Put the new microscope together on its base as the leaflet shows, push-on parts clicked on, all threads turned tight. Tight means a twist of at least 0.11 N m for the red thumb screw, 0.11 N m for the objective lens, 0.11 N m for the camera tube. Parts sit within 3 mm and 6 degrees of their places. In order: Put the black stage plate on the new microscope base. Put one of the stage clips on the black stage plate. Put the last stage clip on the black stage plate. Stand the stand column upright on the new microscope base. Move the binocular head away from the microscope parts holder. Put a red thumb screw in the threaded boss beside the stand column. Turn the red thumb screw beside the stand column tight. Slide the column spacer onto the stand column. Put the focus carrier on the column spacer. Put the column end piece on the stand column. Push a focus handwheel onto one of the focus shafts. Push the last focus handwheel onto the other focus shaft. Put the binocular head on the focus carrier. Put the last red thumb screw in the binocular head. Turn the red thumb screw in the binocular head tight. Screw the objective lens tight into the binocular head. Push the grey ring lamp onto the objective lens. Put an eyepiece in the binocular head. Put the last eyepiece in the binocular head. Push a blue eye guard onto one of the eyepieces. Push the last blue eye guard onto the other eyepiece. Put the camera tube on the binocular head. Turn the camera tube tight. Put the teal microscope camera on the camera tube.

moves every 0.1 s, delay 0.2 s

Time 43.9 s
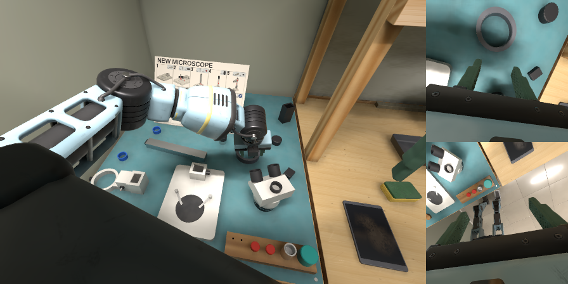C547 R578557286500600501590501456110e627536236 L529636367518595526598481502055e450555336 E526547

L475503506492486494500
L474503506492487494500
L473504507492486495500
L472504508491485495500
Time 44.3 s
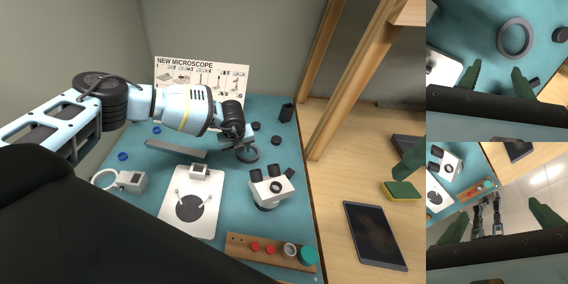C547 R578557286500600501590501456110e627536236 L520638369522596520594474523055e438557337 E526547

L471504508491485494500
L471504508491486494500
L471504509490486495500
L471504510490487495500
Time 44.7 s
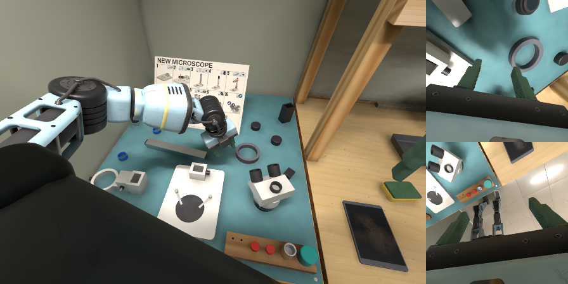C547 R578557286500600501590501456110e627536236 L507639373526596512584471546055e426559335 E526547

L470505511490487495500
L470505511490486494500
L471505511490486495500
L471505511489487495500
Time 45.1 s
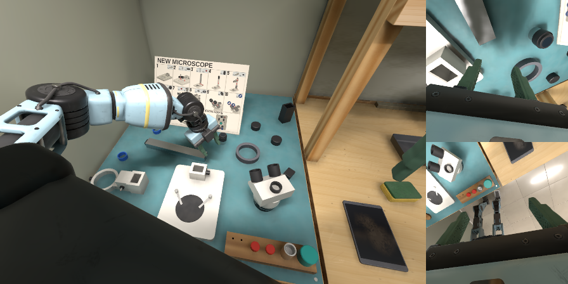C547 R578557286500600501590501456110e627536236 L494641377532595504570474567055e417561333 E526547

L473505510489487495500
L475507508489487496500
L476507507489487497500
L478507506489487498500
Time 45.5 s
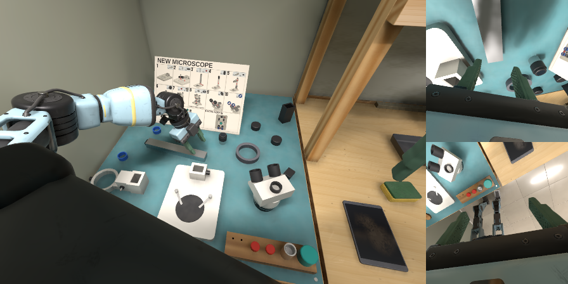C547 R578557286500600501590501456110e627536236 L482644382539592496552482583055e413564331 E526547

L481506506489488498500
L486505505490490498500
L489505503492492499500
L494503501
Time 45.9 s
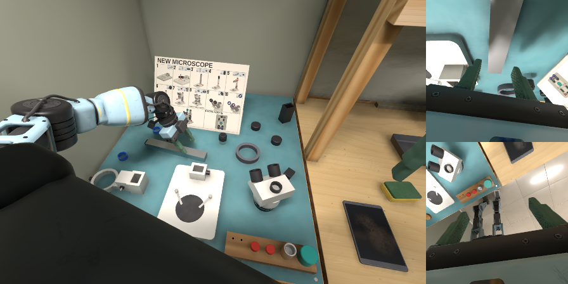C547 R578557286500600501590501456110e627536236 L473646385543589488535495594055e413567330 E526547

L498501501499499500500
hold
hold
L505507499
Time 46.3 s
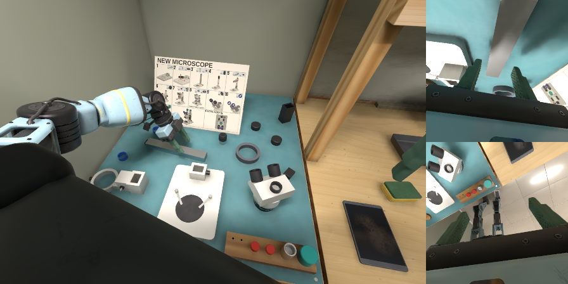C547 R578557286500600501590501456110e627536236 L470647385545588486530500595055e414568330 E526547

L509513498501500500500
L510517497
L509517498
L509516497
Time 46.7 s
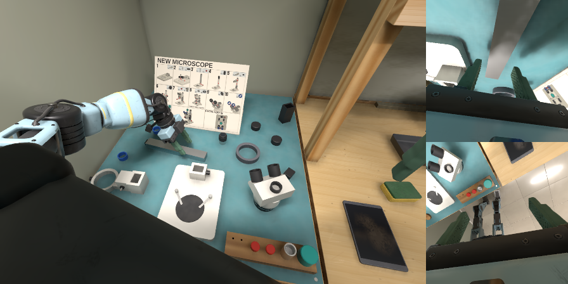C547 R578557286500600501590501456110e627536236 L473651385545588486530499595055e417570330 E526547

L507513498
L503508499
hold
L500500500
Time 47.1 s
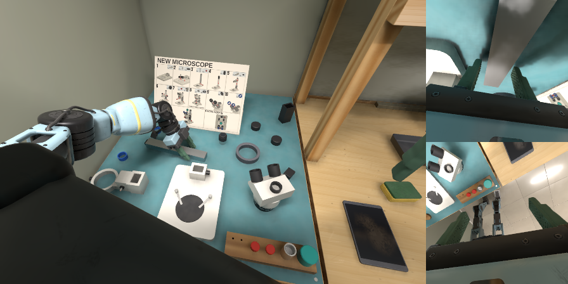C547 R578557286500600501590501456110e627536236 L476658384545588486530499595055e421574330 E526547

hold
L500500500500500500470
hold
hold
hold
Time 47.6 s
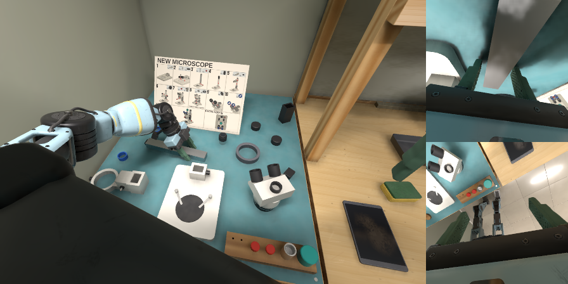C547 R578557286500600501590501456110e627536236 L476658384545588487530499595040e421574330 E526547

L501498500
L502489501500499499500e494491502
L506477502500497498500
L515469503498492496500
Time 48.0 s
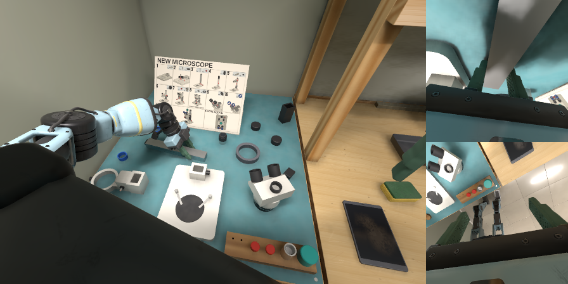C547 R578557286500600501590501456110e627536236 L476657383545588486530500595036e420573330 E526547

L525466502496488493500
L531467496494487491500
L534468488491487491500
L535470480489488491500
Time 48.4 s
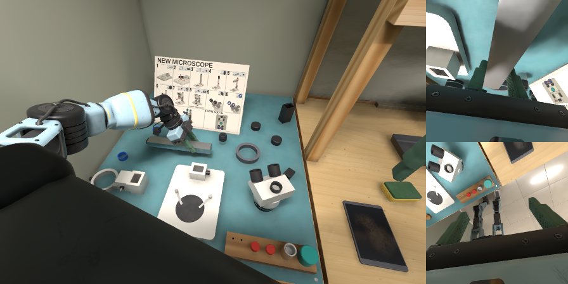C547 R578557286500600501590501456110e627536236 L485644384554583490516502599036e415568330 E526547

L535471475488490491500
L535473470487491491500
L534474467486492492500e495495500
L534475464485493492500e497495500
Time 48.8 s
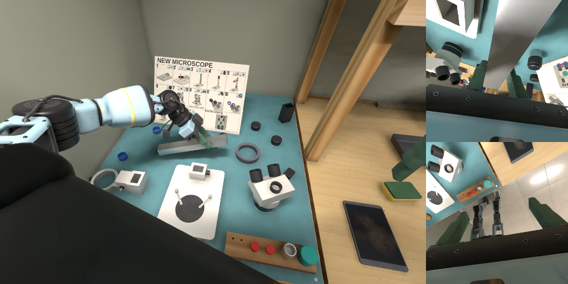C547 R578557286500600501590501456110e627536236 L500632375568572487500517598036e412566330 E526547

L534475463484493492500
L534475461484493493500
L533476460484493493500
L533477460484493493500
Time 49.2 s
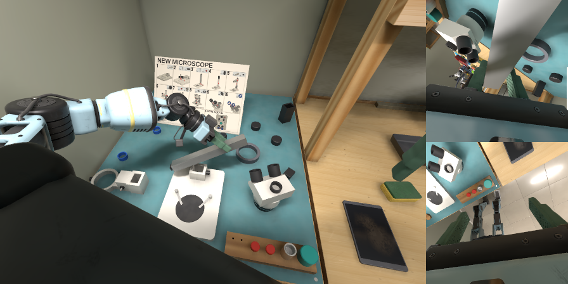C547 R579557286500600501590501456110e627536236 L516621359578559481492540591036e411565330 E526547

L533478459485493494500
L532478459486493495500
L532477458487493496500e513487508
L531479459489492497500e519475513
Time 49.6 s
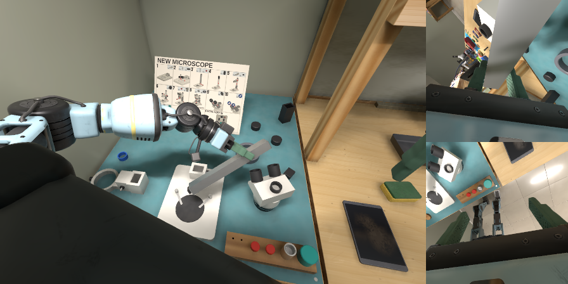C547 R579557286500600501590501456110e627536236 L530611342586546479487561578036e413565330 E526547

L530479459491491498500
L524483464493492499500
L518485473496494499500e538446510
L514489478498494500500e537457504
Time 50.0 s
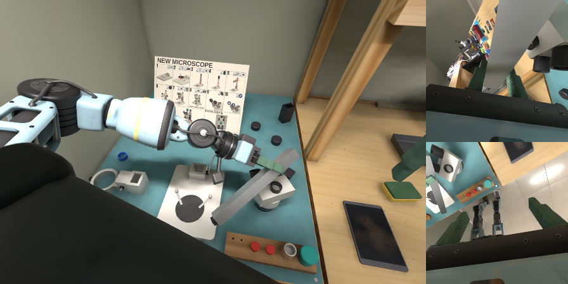C547 R578557285500600501590500456110e627536236 L544602323591538484482573566036e425547337 E526547

L515489476499492501500
L518487468503489502500
L519486465507487502500e564456487
L515490468510487503500e560472482
